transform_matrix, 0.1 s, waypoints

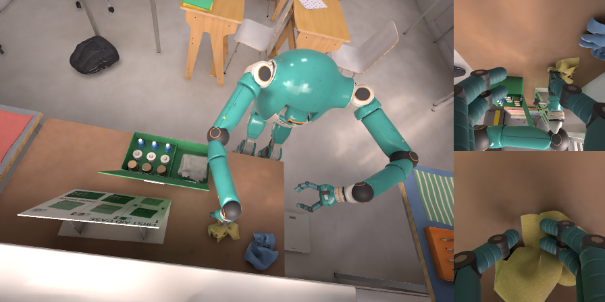R 641 -272 31, -2 0 -100, 0 100 0, 23, tips 0 -20 145, 12 20 147, -12 19 146. L 533 34 197, 0 -64 -77, 100 1 0, 49, tips 0 34 146, 12 -33 147, -12 -33 147. Base. Camera 799 -416 1028, -45 11 -89, -12 98 18
right matrix: -1.000 0.003 -0.019 0.641 0.003 1.000 -0.004 -0.272 0.019 -0.004 -1.000 0.031; gripper: 0.023; thumb: 0.000 -0.020 0.145; index: 0.012 0.020 0.147; middle: -0.012 0.019 0.146
left matrix: -0.006 1.000 0.004 0.533 0.768 0.007 -0.641 0.034 -0.641 -0.001 -0.768 0.197; gripper: 0.049; thumb: 0.000 0.034 0.146; index: 0.012 -0.033 0.147; middle: -0.012 -0.033 0.147
base: 0.000 0.000 0.000

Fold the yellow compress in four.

right matrix: -1.000 0.003 -0.018 0.641 0.004 1.000 -0.005 -0.272 0.018 -0.005 -1.000 0.023; gripper: 0.024; thumb: 0.000 -0.021 0.146; middle: -0.012 0.020 0.146
left matrix: -0.014 1.000 0.011 0.534 0.775 0.018 -0.632 0.034 -0.632 0.000 -0.775 0.196; index: 0.012 -0.033 0.146
